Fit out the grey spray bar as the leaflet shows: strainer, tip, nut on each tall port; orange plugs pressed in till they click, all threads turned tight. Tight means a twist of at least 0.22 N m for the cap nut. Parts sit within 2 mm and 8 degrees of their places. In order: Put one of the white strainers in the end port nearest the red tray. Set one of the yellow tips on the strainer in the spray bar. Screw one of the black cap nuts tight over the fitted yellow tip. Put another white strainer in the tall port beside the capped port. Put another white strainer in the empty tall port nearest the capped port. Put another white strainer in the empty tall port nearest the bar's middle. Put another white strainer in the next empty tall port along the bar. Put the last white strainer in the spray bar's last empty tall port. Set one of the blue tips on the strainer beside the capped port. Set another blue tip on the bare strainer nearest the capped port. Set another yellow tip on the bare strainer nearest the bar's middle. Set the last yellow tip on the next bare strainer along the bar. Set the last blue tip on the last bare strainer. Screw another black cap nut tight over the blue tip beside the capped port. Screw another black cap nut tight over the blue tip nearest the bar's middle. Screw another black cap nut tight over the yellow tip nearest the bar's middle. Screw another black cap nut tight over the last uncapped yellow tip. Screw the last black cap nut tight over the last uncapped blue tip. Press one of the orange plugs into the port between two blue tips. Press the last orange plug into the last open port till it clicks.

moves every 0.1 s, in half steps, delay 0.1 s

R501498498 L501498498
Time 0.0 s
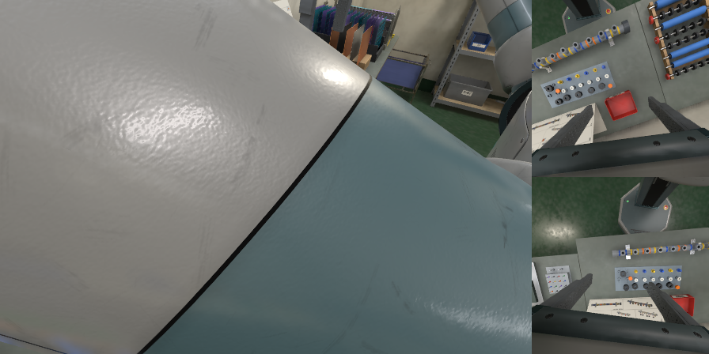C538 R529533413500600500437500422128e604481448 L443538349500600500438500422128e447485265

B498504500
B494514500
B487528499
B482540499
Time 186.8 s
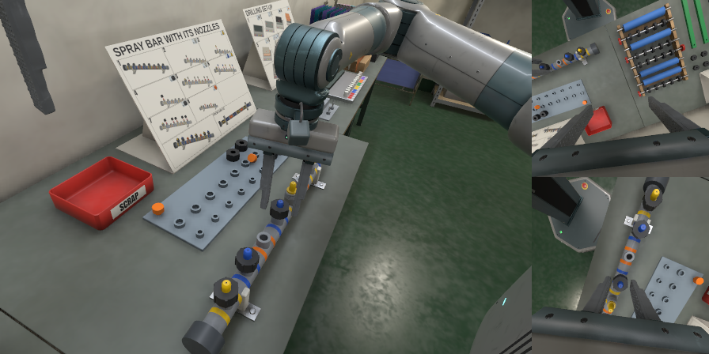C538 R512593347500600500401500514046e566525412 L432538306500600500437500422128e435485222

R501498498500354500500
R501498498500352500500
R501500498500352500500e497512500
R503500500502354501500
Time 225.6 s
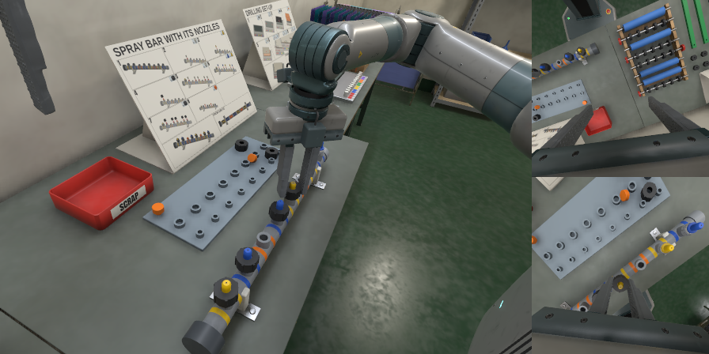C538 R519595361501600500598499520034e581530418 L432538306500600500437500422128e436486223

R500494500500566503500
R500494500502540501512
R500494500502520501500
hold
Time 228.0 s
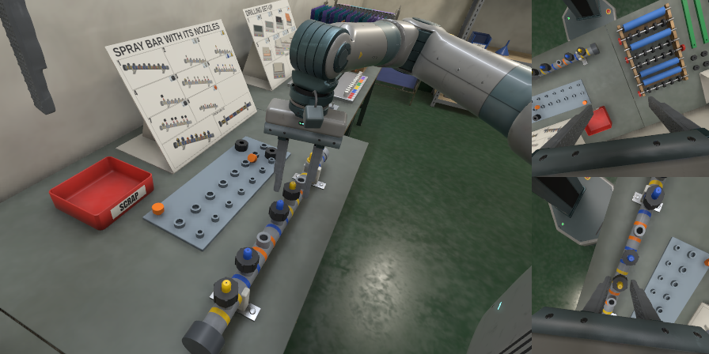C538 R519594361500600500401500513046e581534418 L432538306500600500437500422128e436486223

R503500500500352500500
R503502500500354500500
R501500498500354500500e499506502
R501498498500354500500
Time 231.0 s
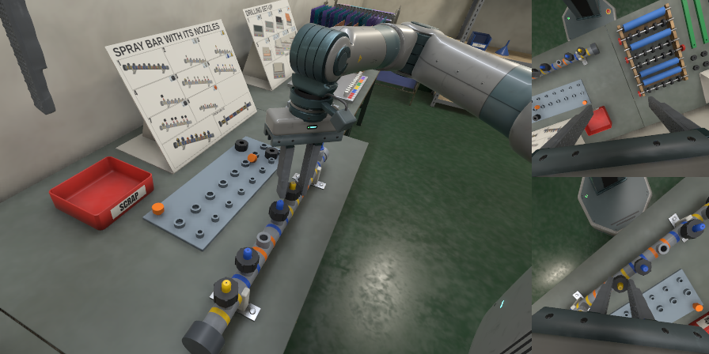C538 R519595361500600500402500480034e581536418 L432538306500600500437500422128e436485223

R500498500500646500500e500492500
R500498500500646500500
R500498500500646500500
R500498500500646500500
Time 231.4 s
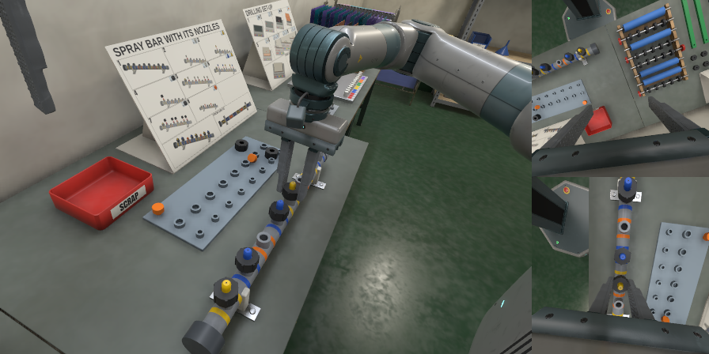C538 R519596361500600500419500559034e581535418 L432538306500600500437500422128e436485223

R500496500500646500500e500492500
R500496500500646500500
R500496500500646500500
R500496500500646500500e500492500
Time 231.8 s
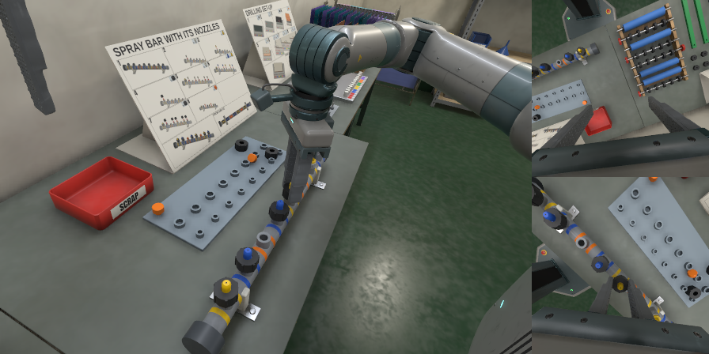C538 R519596361500600500489500599034e581534418 L432538306500600500437500422128e436485223

R500496500500646500500
R500496500500646500500
R500496500500646500500e498492499
R500496500500646500500
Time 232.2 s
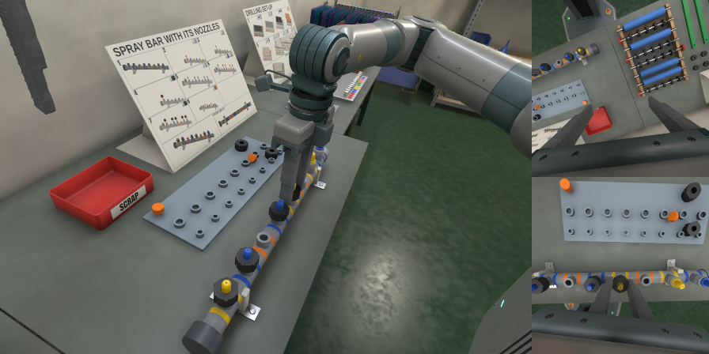C538 R519596361500600500566500575034e582533418 L432538306500600500437500422128e436485223

R500496500500642500500
R500496500500622500500
R501496498500598500500e498490499
R501496498500566500500
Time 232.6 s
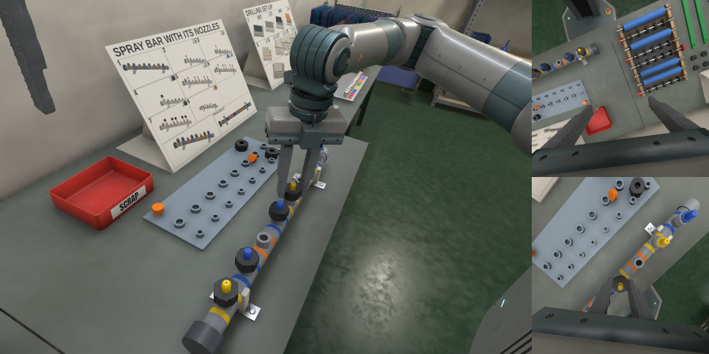C538 R519596361500600500600500508034e582532418 L432538306500600500437500422128e435485223

R501496498500542500512
hold
R501496498500502500500
R503498500500456500500
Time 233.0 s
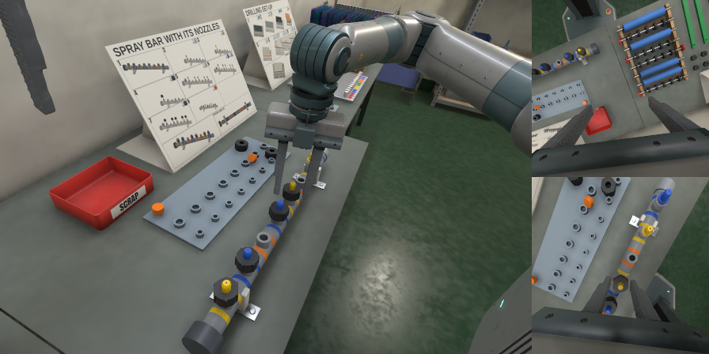C538 R519595361500600500599500484046e582531418 L432538306500600500437500422128e436485223

R502498501500408500500
R503498500501374498500
R501498498502360501500e497504498
R501498498502356501500 Le499504504
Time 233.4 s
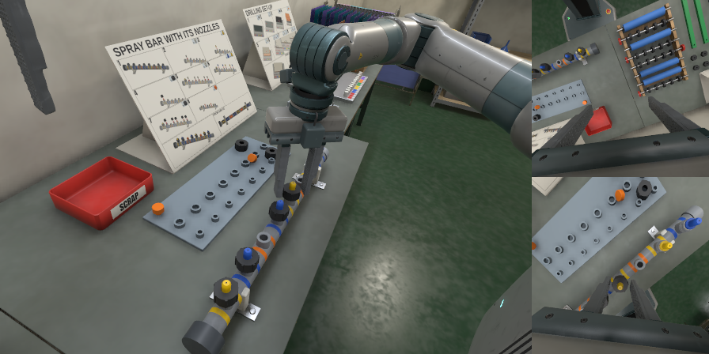C538 R519595361500600500594500533046e582532418 L432538306500600500437500422128e436485223

R501498498500354500500
R501496498500354500500
R501500498500354500500
R501500498500354500500
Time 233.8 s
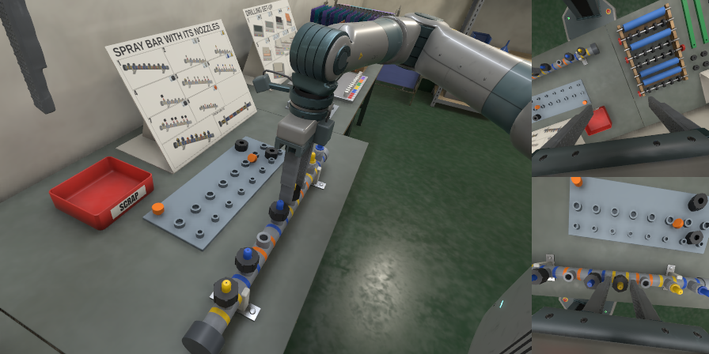C538 R519595361500600500529500596046e582532418 L432538306500600500437500422128e436485223

R501500498500352500500
R501498498500352500500
R501498498500354500500e499508502
R501498498500354500500
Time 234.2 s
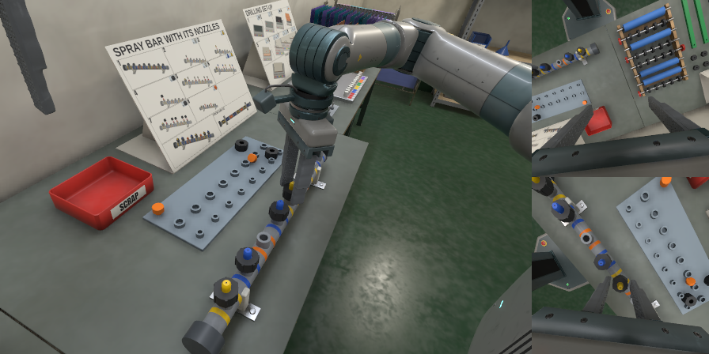C538 R519595361500600500458500591046e581534418 L432538306500600500437500422128e436486223

R501498498500354500500
R501500498500354500500e497506500
R500498500502354501500
R503498500502354501500
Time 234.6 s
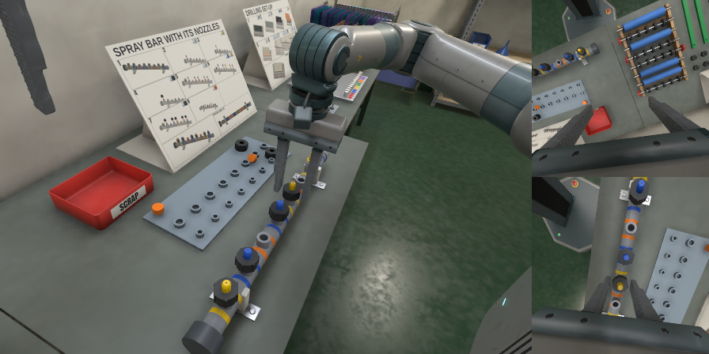C538 R519595361500600500404500530046e581535418 L432538306500600500437500422128e435485222

R503498500500354500500
R503498500500354500500e498504499
R501498498500352500500
R501498498500352500500
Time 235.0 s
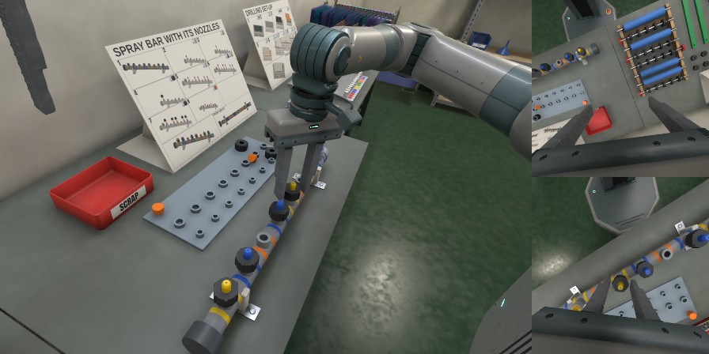C538 R519595361500600500414500449046e581536418 L432538306500600500437500422128e435485222

R501498498500354500500
R501498498500354500500e496504499
R501500498502358501500
R501500498502376501500
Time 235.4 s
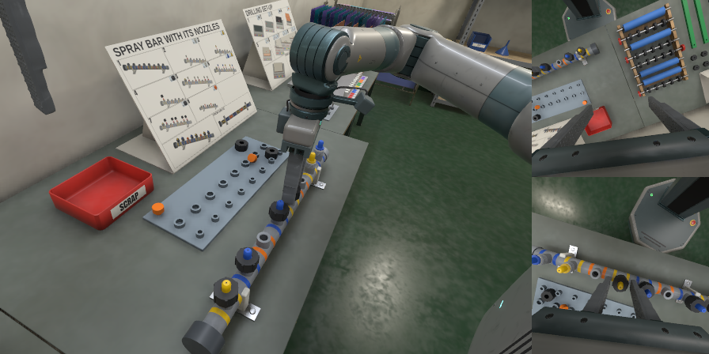C538 R519595361500600499480499402046e581537418 L432538306500600500437500422128e436486223

R501498498502400501500
R501500498501432498500
R503504500501460498500
R503504500500480500500
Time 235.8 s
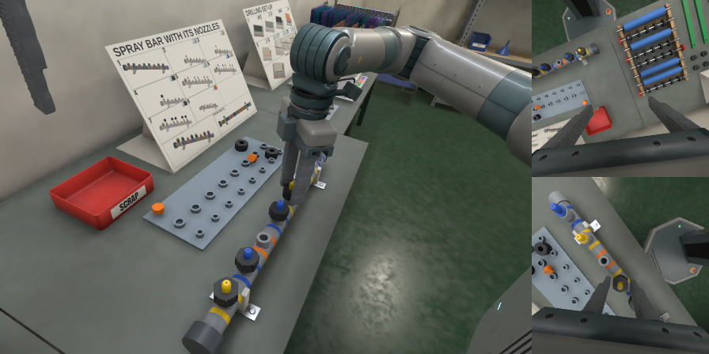C538 R519595361500600500534500406046e581538418 L432538306500600500437500422128e436486223

hold
R501500498
R501498498500500500460
R501498498500500500460
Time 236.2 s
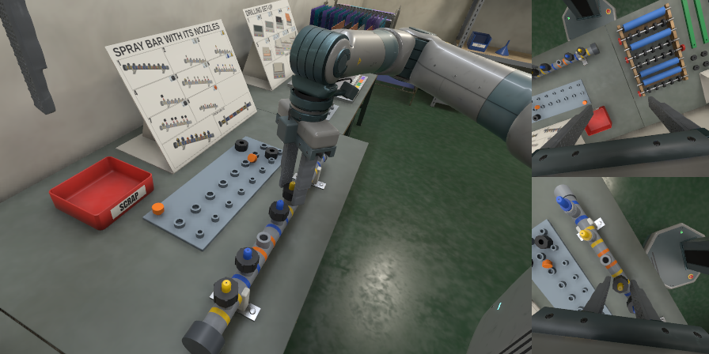C538 R519596361500600500539500408044e581539418 L432538306500600500437500422128e436486223

R500498500500500500466
hold
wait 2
R500498500500548500500
R500498500500594500500
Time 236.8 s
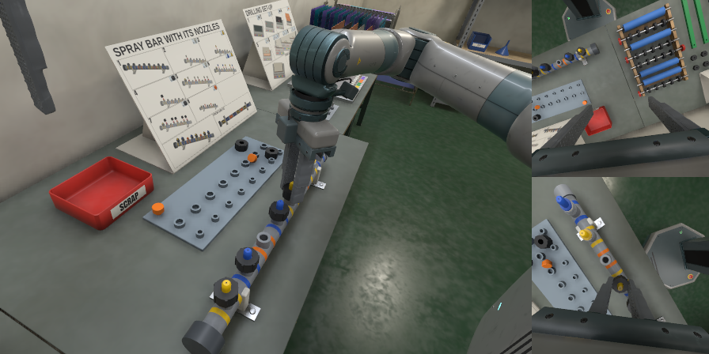C538 R519596361500600500539500408034e581539418 L432538306500600500437500422128e436486223

R500498500500630500500
R500498500500642500500e500490500
R500498500500646500500
R500498500500646500500
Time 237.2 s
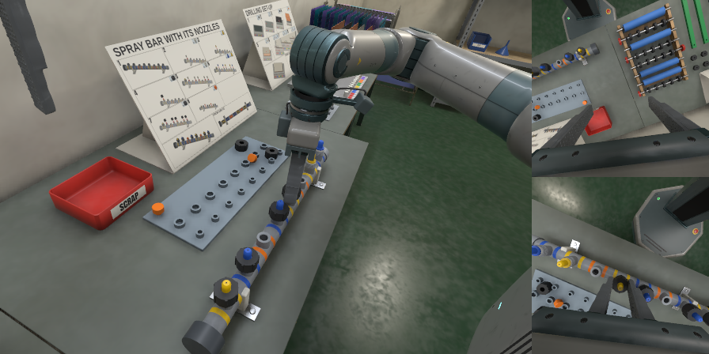C538 R519596361500600500471499404034e581539418 L432538306500600500437500422128e436486223

R500498500500648500500
R500498500500648500500
R500498500500648500500e496494499
R500498500500648500500
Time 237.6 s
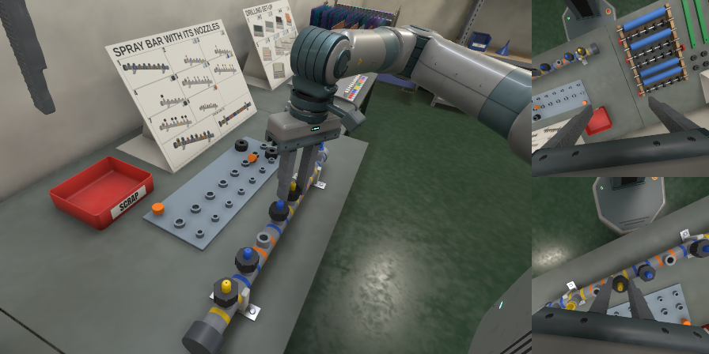C538 R519596361499600500410499457034e581538418 L432538306500600500437500422128e436486223

R500498500500648500500
R500496500498648499500e498490499
R500496500498648499500
R500496500498648499500
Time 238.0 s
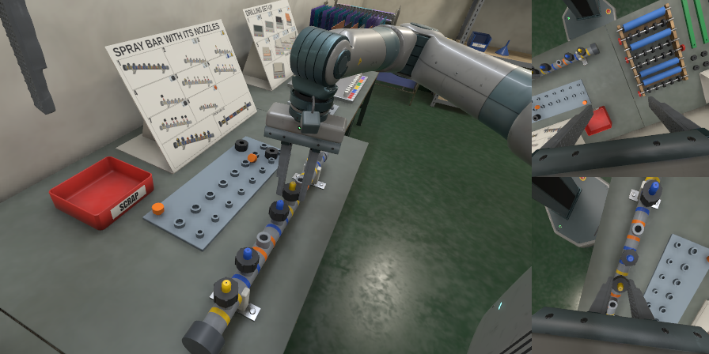C538 R519596361500600500408499538034e581536418 L432538306500600500437500422128e436486223

R500496500498646499500
R500496500499644502500e502492501 Le501502506
R500496500499632502500
R500496500499616502500
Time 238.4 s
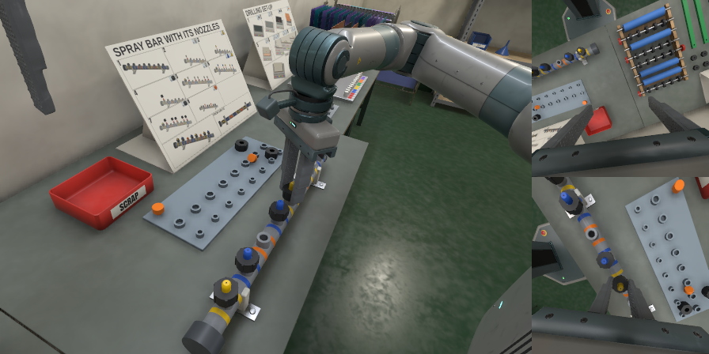C538 R519596361500600500473500596034e581535418 L432538306500600500437500422128e436486223

R500496500499592502500
R500496500499574502500
R500496500499556502500
R500496500499544502500
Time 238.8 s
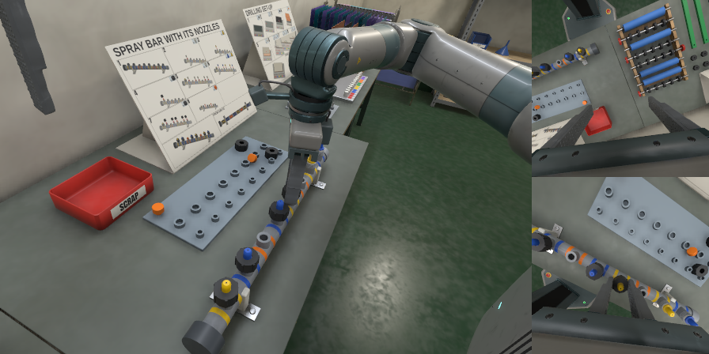C538 R519596361500600500513500599034e581535418 L432538306500600500437500422128e436486223

R501496498499532502500
hold
R503496500
R503496500500508500500
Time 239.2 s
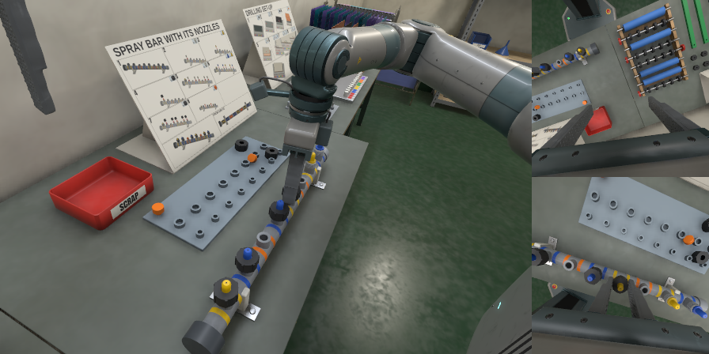C538 R519596361500600500526500597034e582535418 L432538306500600500437500422128e436486223

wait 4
R503494500
hold
hold
R503494500500504500511
hold
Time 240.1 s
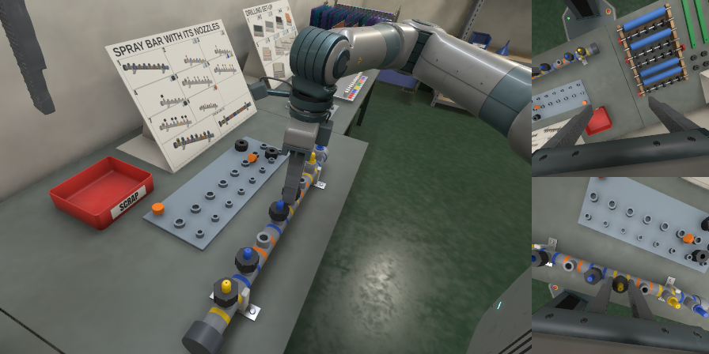C538 R519596361499600500527500596034e582535418 L432538306500600500437500422128e436486223

hold
hold
R501494498501494498500
R501480498501478498500e497486500
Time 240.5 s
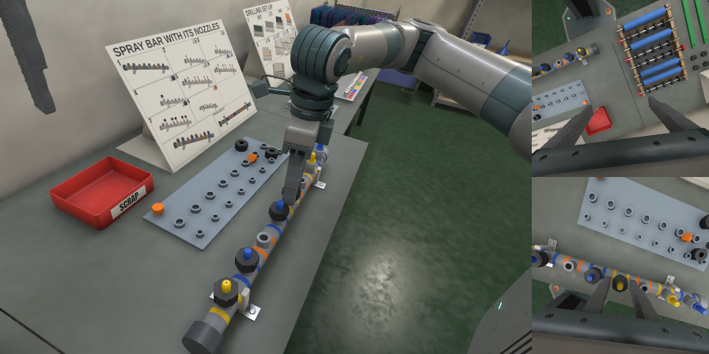C538 R519596361499600500529500596045e582534418 L432538306500600500437500422128e436486223

R501462498500464500500e497476498
R502444501500456500500e501464498
R496430512500454500500e506462499
R487420533500452500500
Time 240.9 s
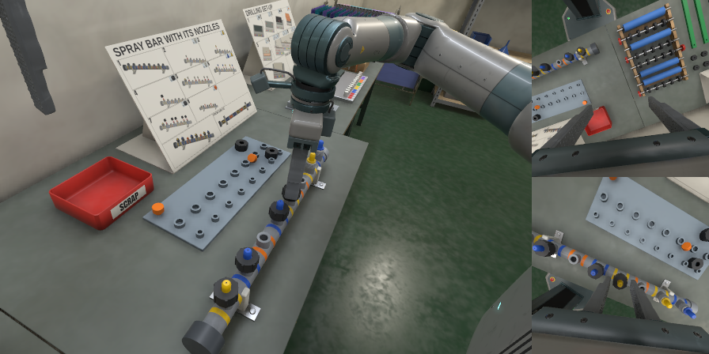C538 R519591361500600500513500599045e582531418 L432538306500600500437500422128e436486223

R475424559500452500503
R464436586500450500500
R454456606500450500500
R451476616500450500500
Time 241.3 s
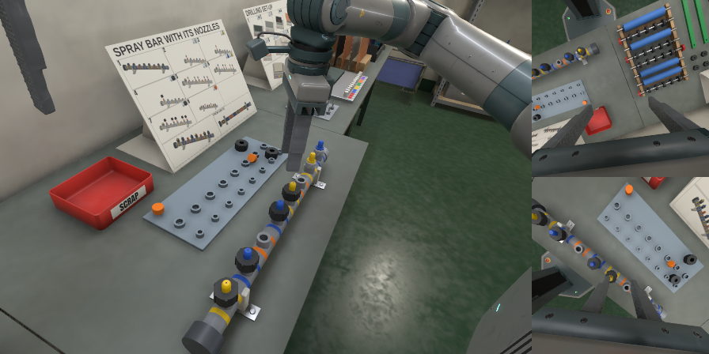C538 R515579369500600500486500599048e584526418 L432538306500600500437500422128e436486223

R448494621502450501500
R448510621502450501500
R448524621503450502500e486518499
R450538618502450501500e481522498
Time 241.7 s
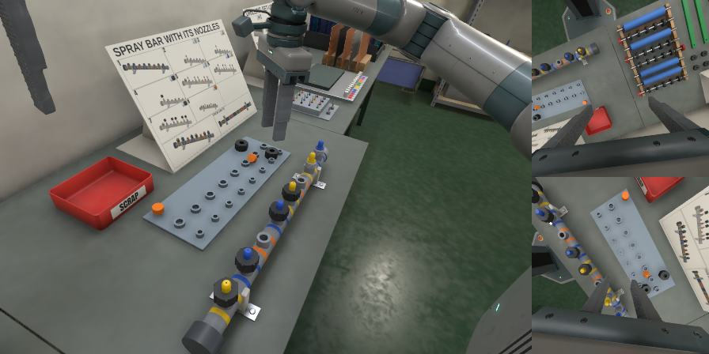C538 R507577389500600499458501591048e585528418 L432538306500600500437500422128e436486223

R451548616504450501500e480524497
R452558612503450502500e471528495
R454564603503450502500
R460570592503450502500
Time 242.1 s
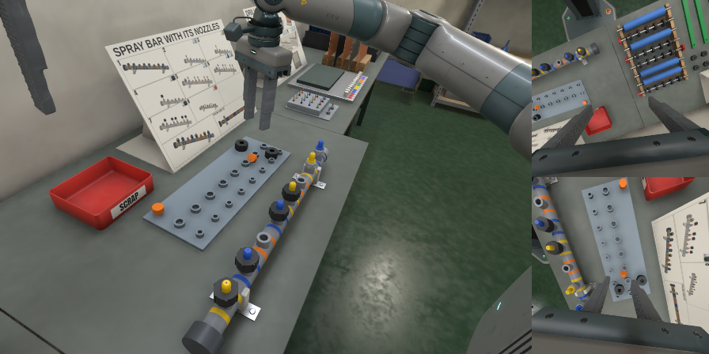C538 R498584408500600499434501575048e582531418 L432538306500600500437500422128e436486223

R467570576503450502500
R478568556504450501500
R484560538504452501500
R490550520503452500500
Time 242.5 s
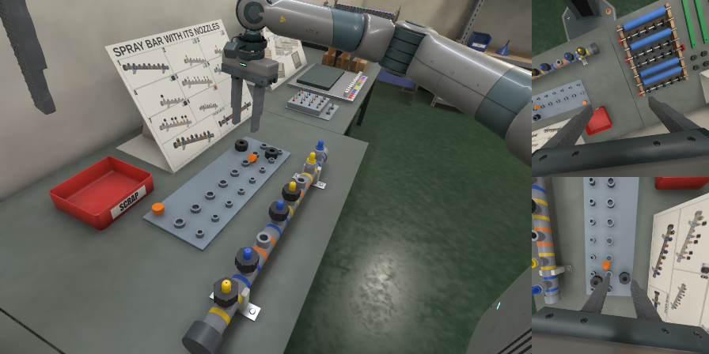C538 R493595422500600499416501554048e577536417 L432538306500600500437500422128e436486223

R494534508502462501500
R499518502502476501500
hold
hold
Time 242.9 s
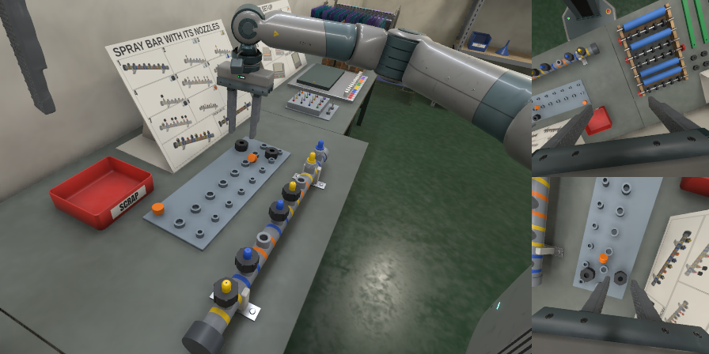C538 R491602424500600500406500533048e576539416 L432538306500600500437500422128e436486223

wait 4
R500498497
hold
hold
R501506498 Le496494502
